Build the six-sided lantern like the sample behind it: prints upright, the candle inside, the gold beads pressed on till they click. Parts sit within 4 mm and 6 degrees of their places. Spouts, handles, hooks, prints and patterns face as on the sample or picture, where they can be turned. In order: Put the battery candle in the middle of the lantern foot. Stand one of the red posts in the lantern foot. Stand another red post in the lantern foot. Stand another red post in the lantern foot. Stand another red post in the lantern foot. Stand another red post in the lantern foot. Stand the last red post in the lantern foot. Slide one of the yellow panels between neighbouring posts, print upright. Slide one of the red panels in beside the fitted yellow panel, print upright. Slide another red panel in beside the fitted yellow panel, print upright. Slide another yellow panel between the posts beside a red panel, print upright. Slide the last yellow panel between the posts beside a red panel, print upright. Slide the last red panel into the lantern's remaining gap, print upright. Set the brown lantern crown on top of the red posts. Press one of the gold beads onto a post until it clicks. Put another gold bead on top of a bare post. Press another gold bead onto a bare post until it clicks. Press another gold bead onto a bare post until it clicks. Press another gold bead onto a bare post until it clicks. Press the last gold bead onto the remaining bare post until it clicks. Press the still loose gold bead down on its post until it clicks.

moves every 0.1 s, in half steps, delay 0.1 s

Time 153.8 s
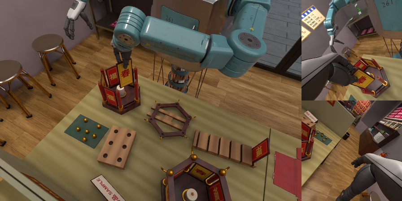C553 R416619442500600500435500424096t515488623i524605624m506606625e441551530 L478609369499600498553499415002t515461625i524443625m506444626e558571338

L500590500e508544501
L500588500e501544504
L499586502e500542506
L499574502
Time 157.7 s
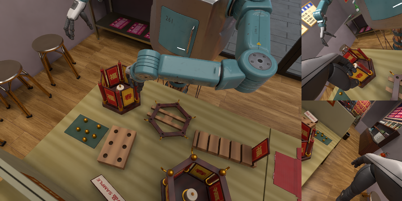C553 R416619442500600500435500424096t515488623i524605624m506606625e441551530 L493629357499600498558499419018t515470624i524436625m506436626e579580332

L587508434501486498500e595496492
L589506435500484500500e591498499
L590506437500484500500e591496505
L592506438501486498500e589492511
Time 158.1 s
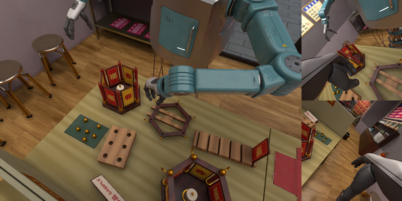C553 R416619442500600500435500424096t515488623i524605624m506606625e441551530 L513631343499600499568500426018t515470624i524436625m506436626e600579332

L593508440501486498500e585490516
L596508445500484500500
L597506450500484500500
L598506452501486498500
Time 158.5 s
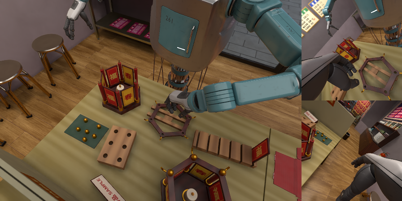C553 R416619442500600500435500424096t515488623i524605624m506606625e441551530 L533632331499600499576500434018t515470624i524436625m506436626e618577337

L599506455501486498500
L602508458501484498500
L604506461500484500500
L604506465500484500500
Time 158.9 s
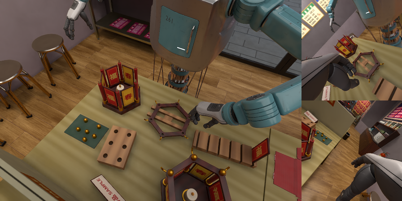C553 R416619442500600500435500424096t515488623i524605624m506606625e441551530 L555633322500600500582500443018t515470624i524436625m506436626e633574344

L605508469500484500500
L606508472501486498500
L606506472501486498500
L606506472500484500500
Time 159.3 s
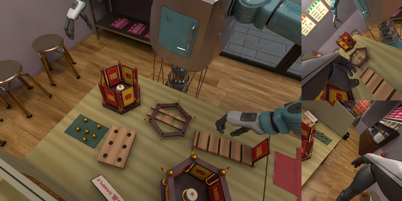C553 R416619442500600500435500424096t515488623i524605624m506606625e441551530 L578635315500600500588500453018t515470624i524436625m506436626e644569353

L607508474500484500500
L605506476501486498500
L599506476501486498500i499500500e519496519
L576506481500490500500
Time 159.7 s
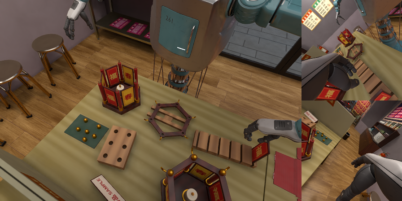C553 R416619442500600500435500424096t515488623i524605624m506606625e441551530 L601636310500600500593500463018t515470624i524436625m506436626e649566359

L551504487500494500500
L525502494501496498500
L507500498
L500500500
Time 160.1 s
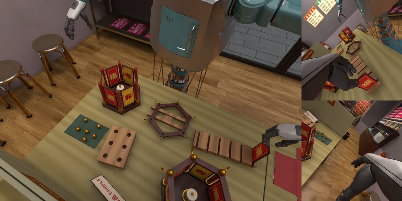C553 R416619442500600500435500424096t515488623i524605624m506606625e441551530 L610637308500600500595500468019t515470624i523436625m506436626e650566360

hold
hold
L500510500
L500520500
L500534500
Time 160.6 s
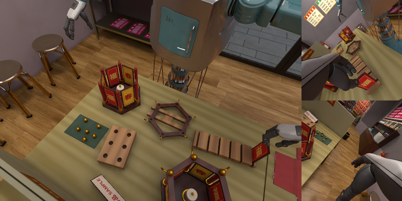C553 R416619442500600500435500424096t515488623i524605624m506606625e441551530 L610638308500600500595500468019t515470624i523436625m506436626e649566359

L500542500498500499500
L498536499
L498524499
L500514500
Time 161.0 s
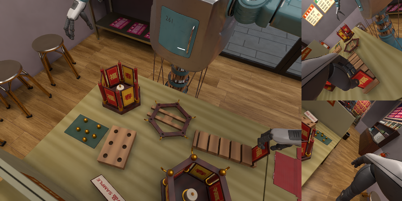C553 R416619442500600500435500424096t515488623i524605624m506606625e441551530 L610646308500600500595500468019t515470624i523436625m506436626e648568357

hold
L500500500
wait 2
Lt500495500i500504500m500505500
hold
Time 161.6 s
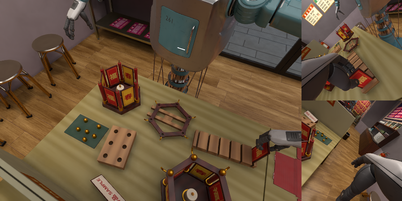C553 R416619442500600500435500424096t515488623i524605624m506606625e441551530 L610647308500600500595500468018t515470624i523436625m506437626e648568357

Lt500495500i500505500m500506500
Lt500496500i500505500m500506500
Lt500496500i500505500m500506500
Lt500496500i500505500m500506500
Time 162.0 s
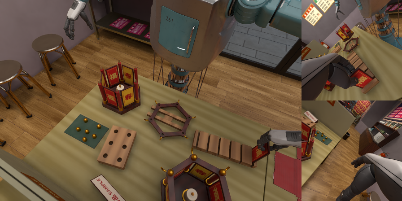C553 R416619442500600500435500424096t515488623i524605624m506606625e441551530 L610647308500600500595500468005t515464624i524443625m506444626e648568357

Lt500499500i500505500m500501499
Lm500502499
Lt500496498i500500499m500503498
Lm500503499
